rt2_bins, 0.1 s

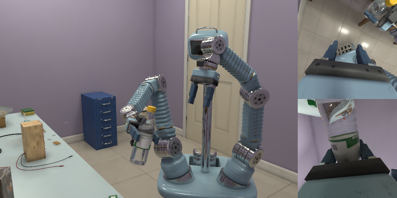R 500 -233 132, 86 50 -13, -51 81 -28, 65. L 385 -52 245, 29 -21 -93, -52 -85 3, 58. Camera 1373 -65 463, -96 -18 -21, -18 98 -1

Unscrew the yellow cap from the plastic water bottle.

0 117 143 127 123 125 137 88 126 116 131 127 125 121 98
